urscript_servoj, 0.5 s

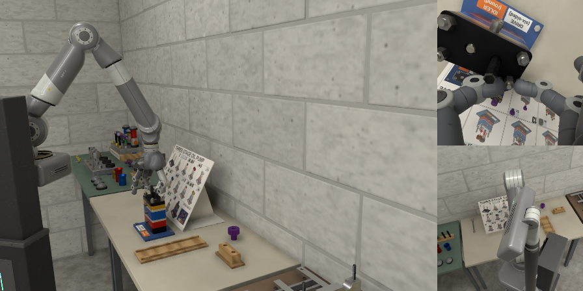R joints 53 29 -7 125 -1 30 -139, 278 -371 141, 0 0 -100, 41 91 0, 11, tips 0 -19 158, 30 95 176, 0 15 160, -30 108 170. Torso joints 868. Base. Camera -1094 -1044 645, 94 27 -21, 27 -96 -3
servoj([0.9331, 0.5047, -0.1183, 2.1843, -0.0095, 0.5285, -2.4339])
rq_move(237)
set_thumb([0.000, -0.019, 0.158])
set_index([0.030, 0.095, 0.176])
set_middle([0.000, 0.015, 0.160])
set_ring([-0.030, 0.108, 0.170])
set_torso([0.868])
set_base([0.000, 0.000, 0.0000])

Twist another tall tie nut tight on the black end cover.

servoj([0.9320, 0.5032, -0.1191, 2.1873, -0.0084, 0.5266, -2.4315])
rq_move(215)
set_thumb([0.000, -0.026, 0.158])
set_index([0.030, 0.115, 0.164])
set_middle([0.000, 0.021, 0.160])
set_ring([-0.030, 0.119, 0.162])
set_base([0.000, 0.000, -0.0003])
